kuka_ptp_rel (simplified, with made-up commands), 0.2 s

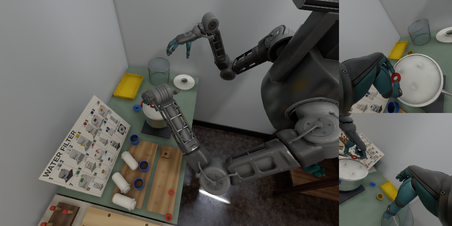R joints 20 17 5 131 33 -99 -3, 509 -244 1114, 24 9 -97, 91 33 25, 96, tips 15 -12 123, 21 106 124, 4 106 125, -13 107 122. L joints 47 24 -44 95 49 -76 4, 589 54 999, -1 0 -100, -73 68 0, 14, tips 17 -25 106, 17 -66 108, 6 -44 69, -10 -41 61. Torso joints 392. Base. Camera 434 517 1638, 8 -56 -82, -98 -19 3

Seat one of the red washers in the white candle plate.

L: PTP_REL {A1 2.43, A2 -4.67, A3 -1.80, A4 -7.03, A5 -0.06, A6 1.65, A7 -3.01}
L: GRIP(12.4)
